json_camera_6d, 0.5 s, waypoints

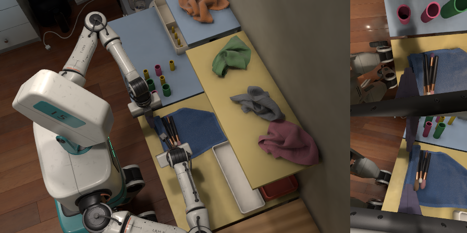R -22 145 1560, -13 0 99, 91 -40 12, 0. L -101 34 1650, 14 57 81, 91 -40 12, 0. Base. Camera 1515, -9 -47 -88
{"right": {"position": [-0.022, 0.145, 1.560], "rotation": [-0.398, -0.916, -0.049, 0.908, -0.401, 0.121], "gripper": 0.000}, "left": {"position": [-0.101, 0.034, 1.650], "rotation": [-0.389, -0.721, 0.573, 0.910, -0.398, 0.118], "gripper": 0.000}, "base": [0.000, 0.000, 0.000]}

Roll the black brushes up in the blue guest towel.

{"right": {"position": [-0.031, 0.159, 1.593], "rotation": [-0.392, -0.919, -0.048, 0.911, -0.395, 0.122], "gripper": 0.000}, "left": {"position": [-0.093, 0.042, 1.666], "rotation": [-0.384, -0.722, 0.575, 0.912, -0.392, 0.118], "gripper": 0.000}, "base": [0.000, 0.000, 0.000]}
